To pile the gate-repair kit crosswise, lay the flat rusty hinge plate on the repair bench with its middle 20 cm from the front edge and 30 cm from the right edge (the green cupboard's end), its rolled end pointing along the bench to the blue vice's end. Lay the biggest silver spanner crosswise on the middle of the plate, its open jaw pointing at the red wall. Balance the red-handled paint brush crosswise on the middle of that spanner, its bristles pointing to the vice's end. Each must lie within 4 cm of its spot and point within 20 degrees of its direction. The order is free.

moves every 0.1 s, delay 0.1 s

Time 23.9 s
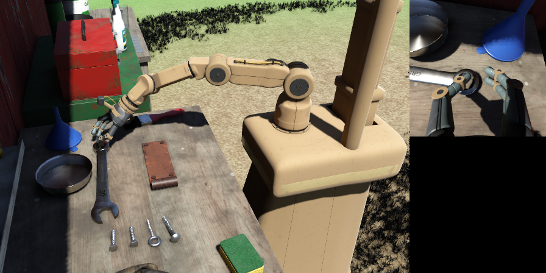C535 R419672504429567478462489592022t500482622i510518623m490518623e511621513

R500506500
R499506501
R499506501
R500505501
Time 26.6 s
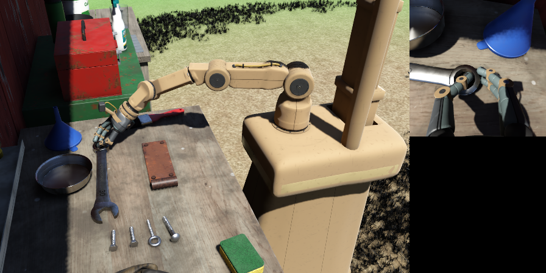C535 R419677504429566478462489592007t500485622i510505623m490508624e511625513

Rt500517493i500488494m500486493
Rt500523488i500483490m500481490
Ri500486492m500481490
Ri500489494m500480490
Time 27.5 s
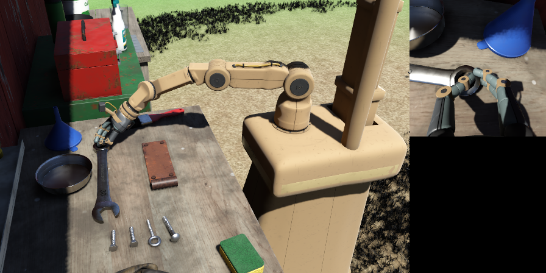C535 R420677504428567479463490592000t500489621i510499621m490506623e511624513

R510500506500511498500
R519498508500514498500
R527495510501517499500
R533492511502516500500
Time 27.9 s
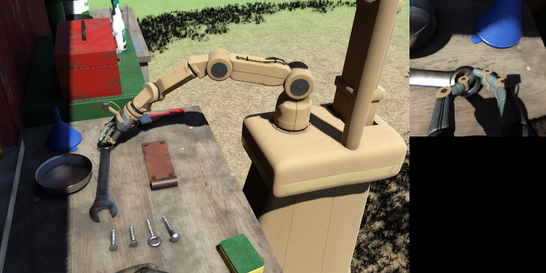C535 R424677506427568490477490597000t500489621i510499621m490507624e513614511

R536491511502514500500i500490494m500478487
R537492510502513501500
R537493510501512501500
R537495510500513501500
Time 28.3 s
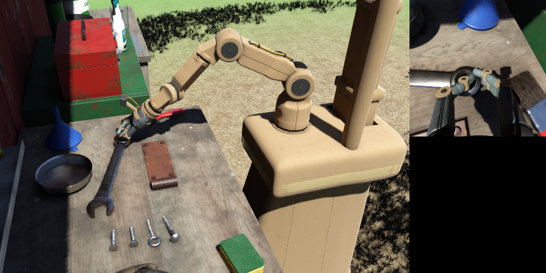C535 R438673510427567508499486599000t500490620i510499621m490507624e519598507

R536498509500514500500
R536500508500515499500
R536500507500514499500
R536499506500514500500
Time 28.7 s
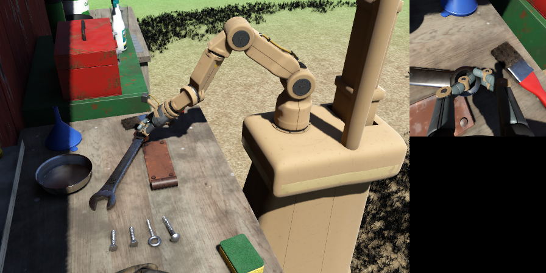C535 R454672514429567523518486597000t500490620i510499621m490507623e524590504

R536499506499514500500
R536500505499514500500
R536500504500514500500i500491495m500478487
R536500502500514499500
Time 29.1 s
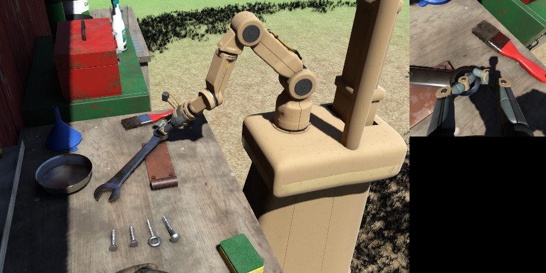C535 R470672516435567537537486592000t500490620i510499621m490507623e529586501

R536500501499514499500
R535500499499515500500
R535500498499515500500
R535501495499516500500
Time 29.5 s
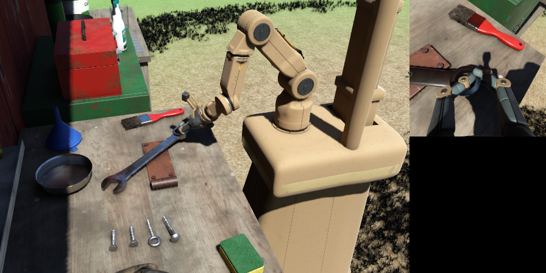C535 R486672516444567549555485582000t500490620i510499621m490507623e534584495

R534502493499517500500
R532504488499518501500
R528505484498518502500
R520506479498518502500
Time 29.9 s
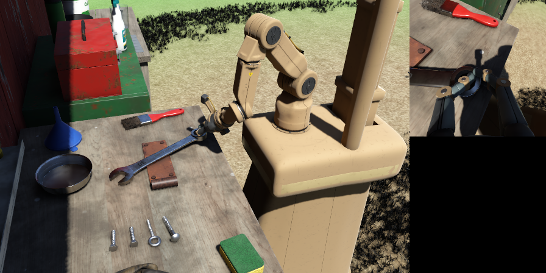C535 R502673513457566561573486567000t500490620i510499621m490507623e538584487

R512507475498518502500
R503506474498516501500
R496504476498513500500
R493502481498509500500t500519490i500492496m500477486
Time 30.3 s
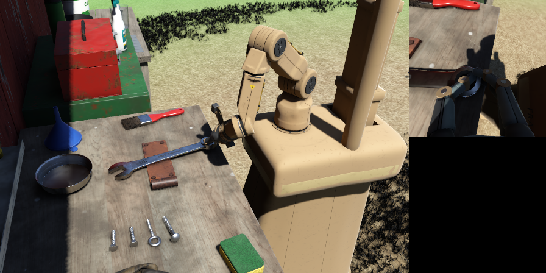C535 R508675503471566569587489547000t500490620i510499621m490507623e539588479

R493501487499505500500
R496501494
R498501499499501501500
hold
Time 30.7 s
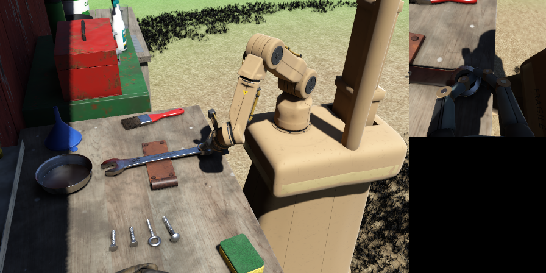C535 R507676497478567571591489539000t500490620i510500621m490507623e537592477

hold
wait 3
R498500500
hold
hold
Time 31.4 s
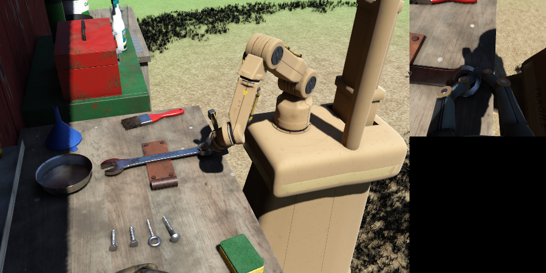C535 R506676497477567571591490539000t500490620i510500621m490507623e537592477

hold
Rt500510496i500495498m500487494
R499500501499500499500t500501500i500499500m500499500
R499500501498500499500t500499500i500501500m500501500
Rt500499500i500502500m500501500
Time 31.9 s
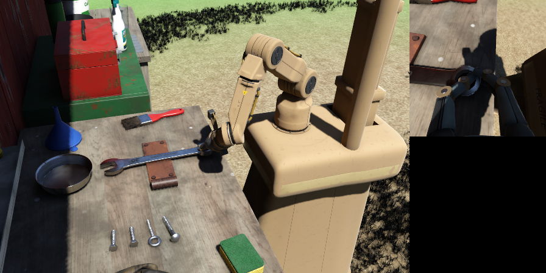C535 R506676497478567571591489539000t500489621i510500621m490508624e537592477

R500500501498501500500t500498500i500503500m500501499
Rt500497500i500504500m500502499
R499497501t500491500i500513501m500509499
R499493501t500490500i500514501
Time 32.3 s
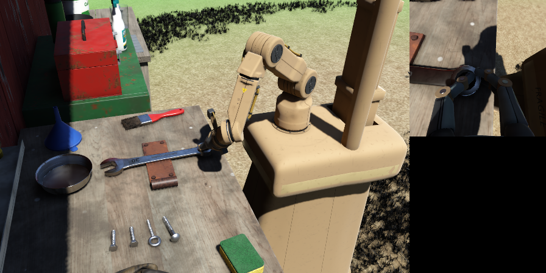C535 R506676497478569569592490539005t500487621i510502621m490510624e537591478

R499487501t500494501i500512502m500506500
R499483501t500499501i500508501
R500484501500500499500t500502501
R500487501t500503500
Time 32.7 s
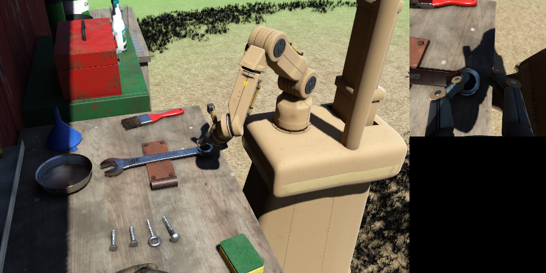C535 R506671497478569569592490539023t500479622i510515623m490518623e539587480

R499493501t500502500
R499498501
hold
hold
R497493502500500501500t500494500i500506500m500506500
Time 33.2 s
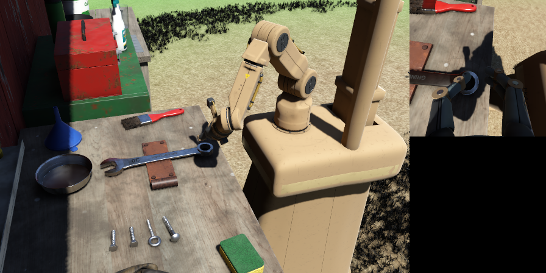C535 R506667497479569569591489539022t500481622i510518623m490518623e541585481

R493487505500499502500t500488500i500511500m500512500
R485489513501497504500t500484500i500516500m500516500
R475493522503495507500t500482500i500518500m500518500
R467496527503493509500i500514500m500514500
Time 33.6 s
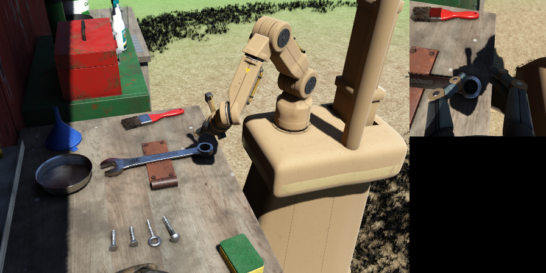C535 R503663500475568569591492541041t500472622i510527623m490527623e541583484

R463498530503490509500t500492500
R463499529502488509500
R464500527501487508500
R466501523501486507500
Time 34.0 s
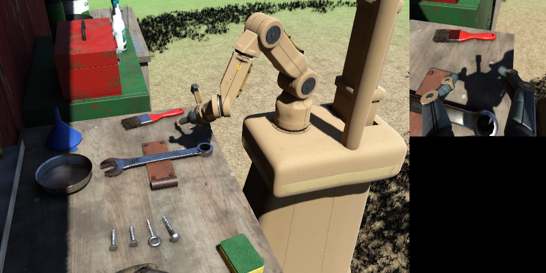C535 R488662512458561567585501552066t500459622i510540623m490540624e537583490

R469501519500485506500
R472501516499484505500
R474501514499484504500
R476501512499485503500
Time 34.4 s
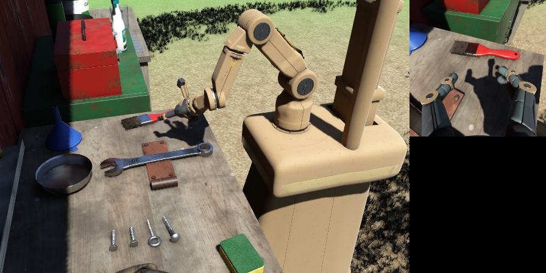C535 R474662520440557556572508569067t500459622i510540623m490541623e533583497

R479501510498485502500
R481501509498484502500
R482501508499484501500
R484502507500484501500
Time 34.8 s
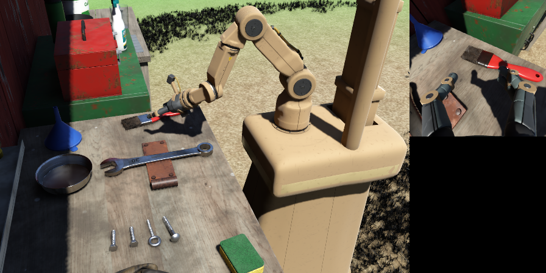C535 R464662525427556540554512583067t500459622i510540623m490541623e531584505

R486501507501484501500
R487501507501484501500
R488501507501484500500
R489501508502484500500
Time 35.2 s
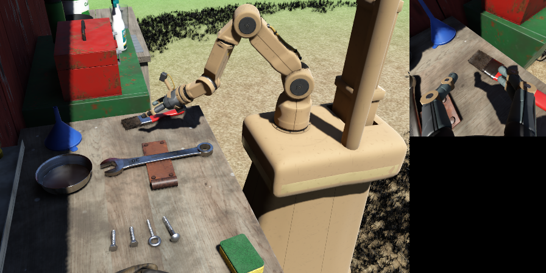C535 R458663527419555522533511594067t500459622i510540623m490541623e529585513

R490501508503484500500
R492501509504484500500
R493501510505484500500
R494501511506483500500
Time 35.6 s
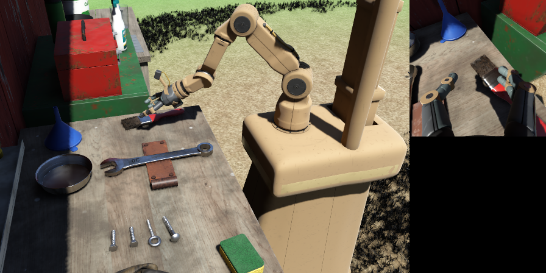C535 R454663531416554505510507599067t500459622i510540623m490541623e529587520

R495502513506483500500
R497505514507484500500
R499507514508484500500
R500510513507486499500
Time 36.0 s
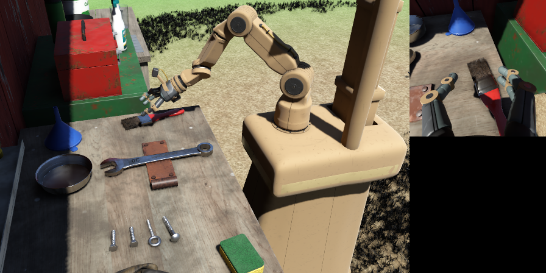C535 R452664536417555489486498599067t500459622i510540623m490541623e528591528

R501512511506489499500
R501513507504494499500
R501513503502497500500
R500508501
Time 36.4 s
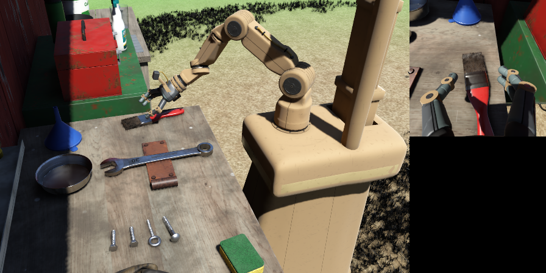C535 R453669540420557481470490595067t500459622i510540623m490541623e527596534

hold
hold
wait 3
R500500499
hold
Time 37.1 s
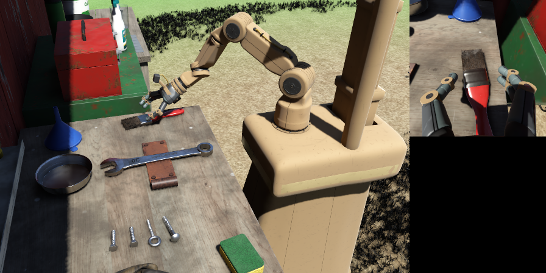C535 R453671540420557481469489594067t500459622i510540623m490541623e526597535

hold
hold
R499502500
R498504500500500499500
R498505499
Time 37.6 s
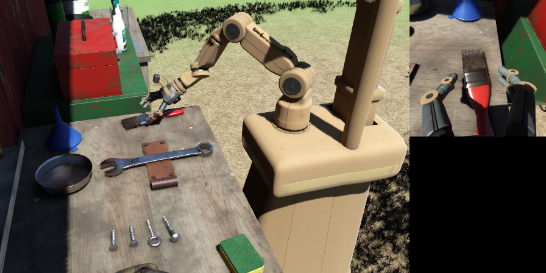C535 R453672540420557481469489594067t500459622i510540623m490541623e526597535

R498505499
R498505500
R499506500500499500500
R500506500
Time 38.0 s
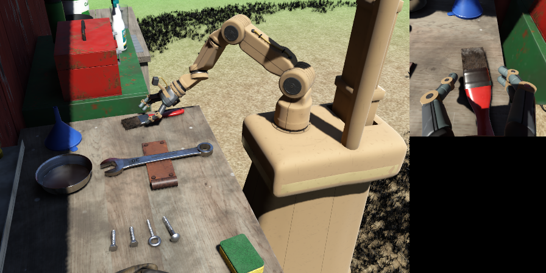C535 R452674540420557480469489594067t500459622i510540623m490541623e525599535

R500506500
R499506500
R499506500
R499506500
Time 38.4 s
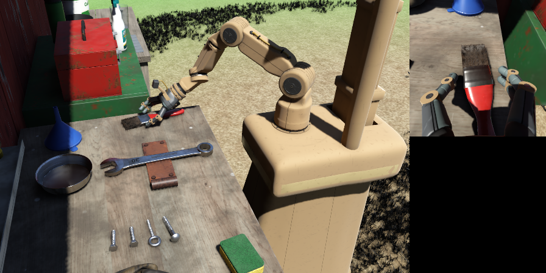C535 R452676540421557480468489594067t500459622i510540623m490541623e524601535

R500506501
R500506500
R500500500
hold
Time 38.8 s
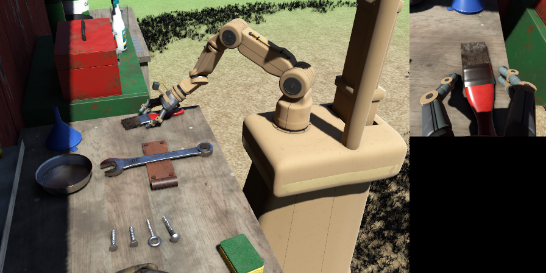C535 R452678539420557479468490594067t500459622i510540623m490541623e524602536

Rt500499500
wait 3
Rt500502500i500497500m500498500
Rt500508500i500492500m500492500
Rt500512500i500488500m500489500
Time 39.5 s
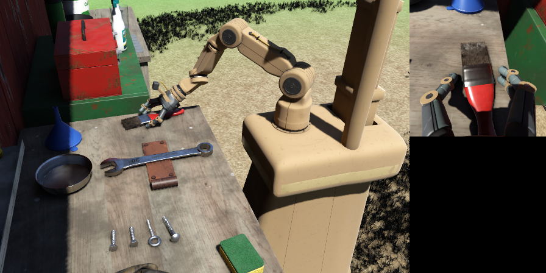C535 R452678540421557480468489594067t500459622i510540623m490540623e524602535

Ri500488500m500489500
Rt500508500i500488500m500488500
Rt500500499i500495500m500500499
Rt500499500i500495500
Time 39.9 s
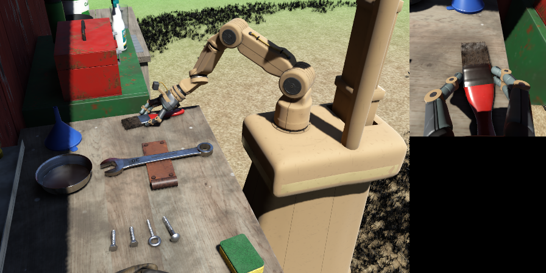C535 R452678540421557480468489594046t500468622i510527623m490531624e524602535

Rt500505499i500498499m500496499
Rt500514498i500492498m500488499
Rt500522495i500487496m500482497
Rt500521494i500487496m500481496
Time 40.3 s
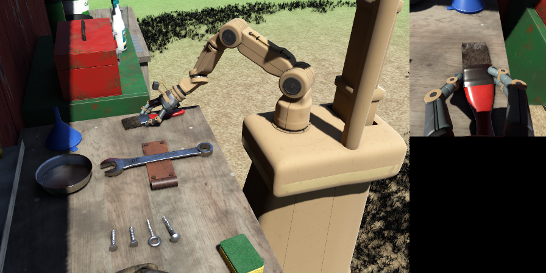C535 R452678540421557480468489594043t500470622i510523623m490531623e524602535

Rt500521494i500488497m500478495
Rt500521494i500496500m500475494
Ri500500501m500474493
hold
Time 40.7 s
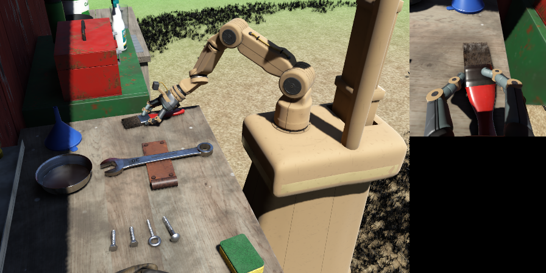C535 R452678540421557480468489594035t500473622i510512620m490532623e524602535

R500499500
R500494500
R499487500
R500479498500499500500
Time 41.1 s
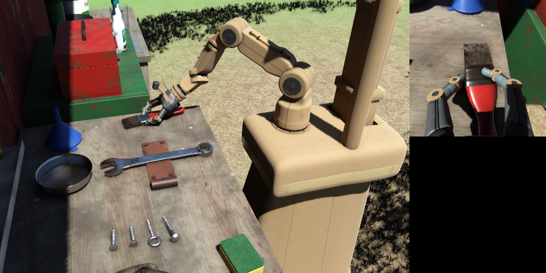C535 R452677540421557480468489594035t500474622i510513620m490533623e524601535

R503474494500497499500
R509475483500491499500
R514481471500485499500
R515490467500482500500
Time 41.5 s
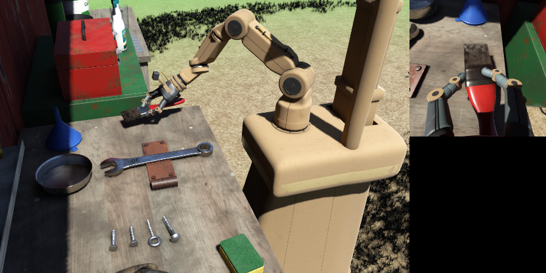C535 R454667536423558475462489592035t500474622i510513620m490533623e528593533

R515496467500481500500i500501501m500472493
R513499468500481499500
R512500469500481499500
R511501470500481500500
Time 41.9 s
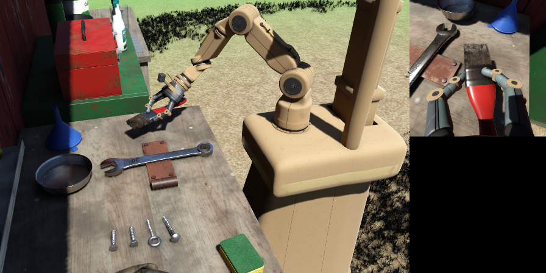C535 R461664521432559456440489579035t500474622i510513621m490533623e530590530

R509501471500481500500
R508500473500481499500
R507500474500482499500i500502501m500473493
R505500475499482500500
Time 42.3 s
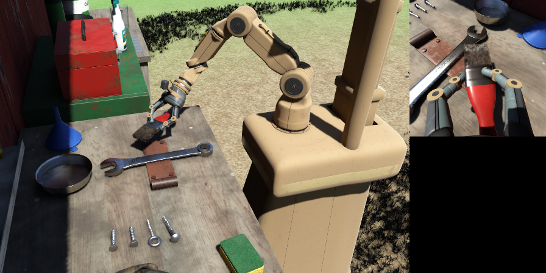C535 R465664508447560440420489559035t500474622i510513621m490533623e528591528

R504500475499481500500
R504500477499481500500
R503500478500482500500
R502500478500482500500
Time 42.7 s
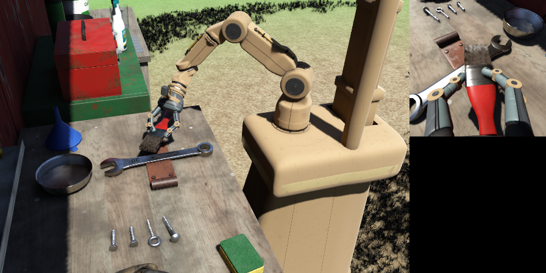C535 R468664497466559427407489535035t500474622i510513621m490533623e524594525

R501500479499482500500i500503501m500474493
R500502480499482500500
R499504481499483500500
R499507484499485500500
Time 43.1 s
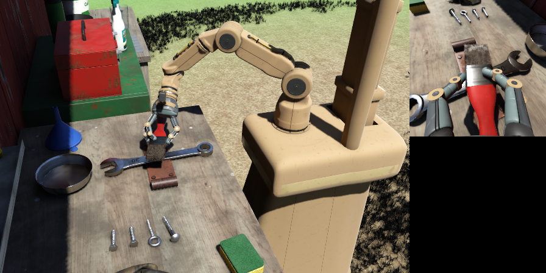C535 R469664487487559421401490508035t500474622i510514621m490534623e519601522

R499510488499488500500t500518494i500502502m500472493
R499512493500493500500
R500513497
R500508500m500474494
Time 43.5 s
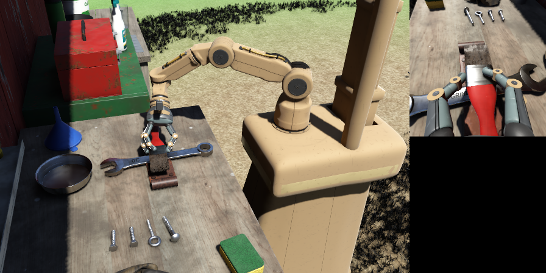C535 R469668482502559419401490490035t500474622i510514622m490534623e514611519

Rm500476494
hold
R500500501
Rt500516495i500502501m500474494
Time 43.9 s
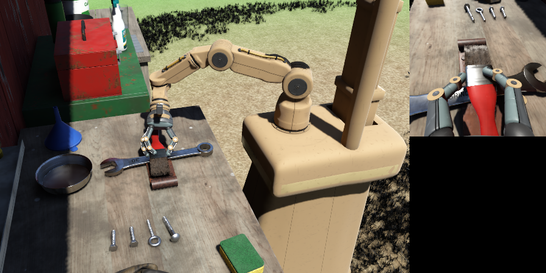C535 R469670481502559419401490490035t500475622i510515622m490534623e514612519

R500502500
R500504498
R500505498
R501505499
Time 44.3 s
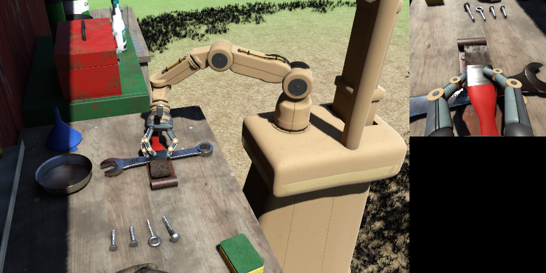C535 R469672481502559419401490490035t500475622i510515622m490534623e514612519

R501504500
R500503500
hold
hold
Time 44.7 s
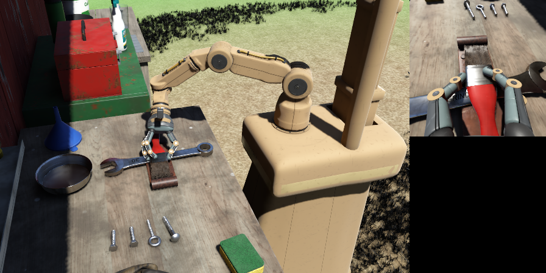C535 R469673480502559419401490490035t500475622i510515622m490534623e513613519

hold
R500500501
Rt500512496m500480496
Rt500504499i500501500m500493499
R499500501501500500500t500499500m500501500
Rt500499500i500502500m500501500
R500499500501500500500t500499500i500503500m500502500
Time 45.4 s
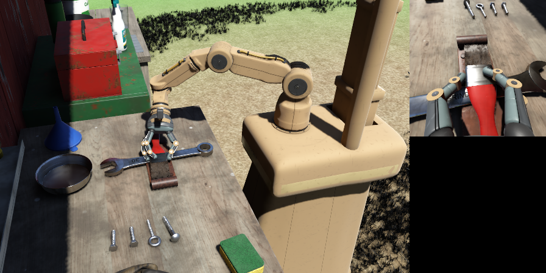C535 R469674481502560420401490490038t500473622i510515622m490536623e513613519

R500499500502500500500t500498500i500503500m500502500
R500499500t500494500i500509500m500505500
R500495500t500489500i500520501m500510500
R500490501t500485500i500525501m500515500
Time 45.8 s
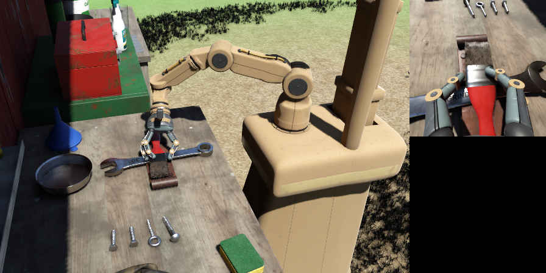C535 R469673480502561421401490490046t500469622i510520622m490539623e514612518

R501481501t500482501i500526501m500517500
R503474502t500483500i500522500m500515500
R512468504t500481500i500519500
R522466507t500485500i500513500m500506500
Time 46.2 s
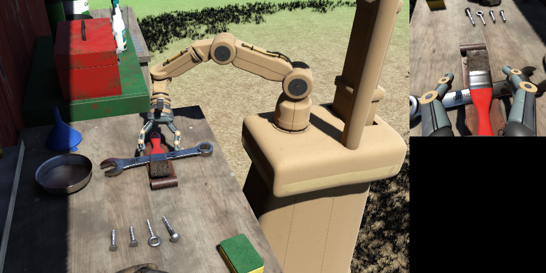C535 R470664481502561421401490490090t500449623i510550624m490558624e515607518

R530467510t500489499i500510499
R535471512
R534475511t500499500
R530478510
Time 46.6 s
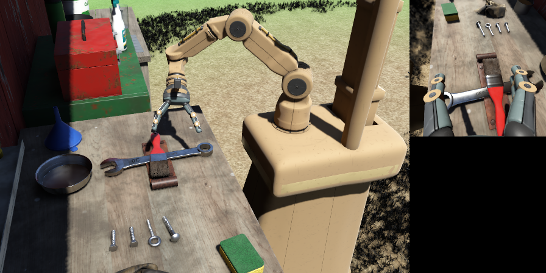C535 R483650485501561421401489491106t500436622i510562623m490562624e526590519

R523483508
R516488505
R509494503
hold
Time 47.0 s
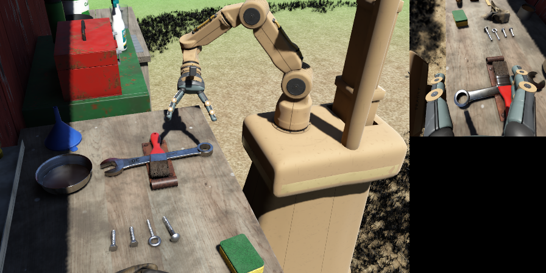C535 R493643487501561421401490490106t500436623i510562623m490562624e535581519

hold
hold
hold
hold
